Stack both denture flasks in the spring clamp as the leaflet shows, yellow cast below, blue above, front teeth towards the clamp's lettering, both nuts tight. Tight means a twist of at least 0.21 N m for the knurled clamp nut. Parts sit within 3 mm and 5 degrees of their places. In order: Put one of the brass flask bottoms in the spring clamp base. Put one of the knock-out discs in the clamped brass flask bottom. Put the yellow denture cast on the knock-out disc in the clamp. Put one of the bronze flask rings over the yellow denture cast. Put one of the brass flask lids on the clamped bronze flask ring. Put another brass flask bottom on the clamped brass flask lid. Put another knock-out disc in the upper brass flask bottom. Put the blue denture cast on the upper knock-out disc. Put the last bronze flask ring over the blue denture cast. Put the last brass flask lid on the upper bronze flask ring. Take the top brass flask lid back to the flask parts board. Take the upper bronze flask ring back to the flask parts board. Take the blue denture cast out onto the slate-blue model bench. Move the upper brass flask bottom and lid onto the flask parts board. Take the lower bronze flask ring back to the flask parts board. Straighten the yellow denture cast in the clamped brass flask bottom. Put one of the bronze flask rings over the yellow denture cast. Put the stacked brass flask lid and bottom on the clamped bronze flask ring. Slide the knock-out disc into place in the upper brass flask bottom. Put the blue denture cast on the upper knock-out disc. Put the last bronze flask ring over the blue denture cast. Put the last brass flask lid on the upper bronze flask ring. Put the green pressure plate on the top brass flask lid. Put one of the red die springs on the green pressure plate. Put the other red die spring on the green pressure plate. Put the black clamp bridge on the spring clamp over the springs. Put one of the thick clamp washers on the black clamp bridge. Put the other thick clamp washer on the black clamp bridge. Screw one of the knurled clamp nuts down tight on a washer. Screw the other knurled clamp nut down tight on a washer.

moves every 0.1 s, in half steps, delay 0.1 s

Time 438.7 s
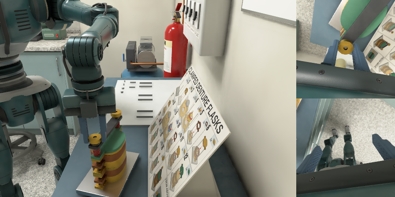C526 R388535374500600500423500436110e315491357 L468587370502600501599498512030e466525445

L500500500500480500508
L500500500500452500500
L500500500500428500500
L500500500500418500500
L500500500500416500500
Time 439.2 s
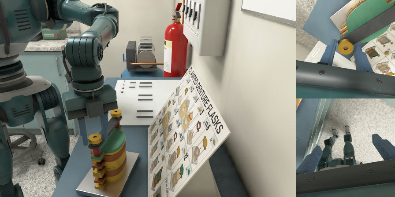C526 R388535374500600500423500436110e315491357 L468587370502600501586498552038e466525445

L500500500500416500500
L500500500500420500500
L500500500500450500500
hold
hold
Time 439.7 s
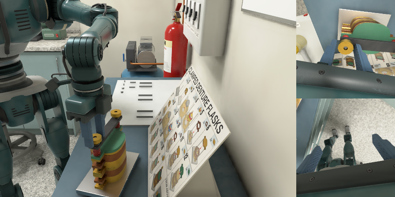C526 R388535374500600500423500436110e315491357 L468588370502600502539498592038e466526444

hold
L500500500500506500462
L500500500500512500500
L500500500500514500500
L500500500500512500500
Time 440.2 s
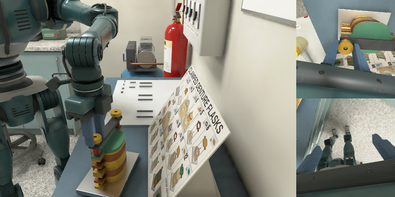C526 R388535374500600500423500436110e315491357 L468588370502600502544498590031e466526444

L500500500500508500500
hold
L500500500500504500500
hold
L500500500500504500520
hold
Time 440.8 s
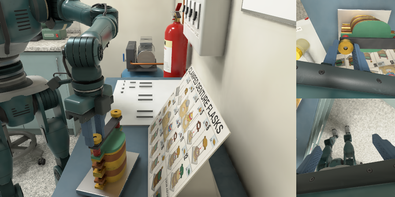C526 R388535374500600500423500436110e315491357 L468588370502600501547498588030e466526444

hold
hold
L500498500
L500488500
L499474501
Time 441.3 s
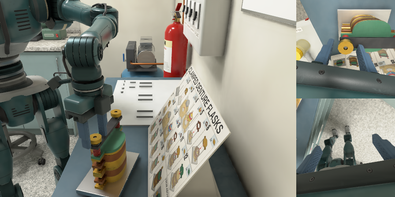C526 R388535374500600500423500436110e315491357 L468587370502600502549498587050e466526444

L497454511
L491442525
L480446552
L470460577
L469468584500500500500e551494567
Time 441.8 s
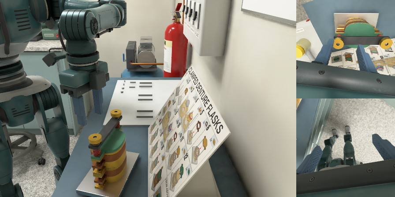C526 R388535374500600500423500436110e315491357 L465574378502600501549498587050e472520450

L470474574e536500554
L478480553
L486488532
L494498514
L498500504
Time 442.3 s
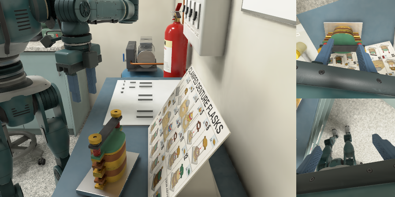C526 R388535374500600500423500436110e315491357 L459569393502600501548499587050e482519464

hold
hold
hold
hold
hold
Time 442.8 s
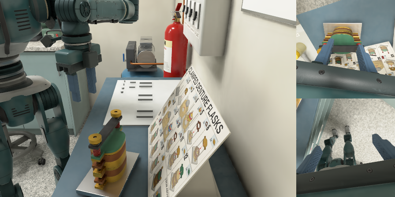C526 R388535374500600500423500436110e315491357 L459569393502600501548498587050e482519464

hold
hold
hold
hold
hold
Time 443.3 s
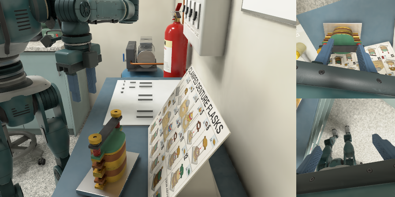C526 R388535374500600500423500436110e315491357 L459569393502600501548498587050e482519464

done
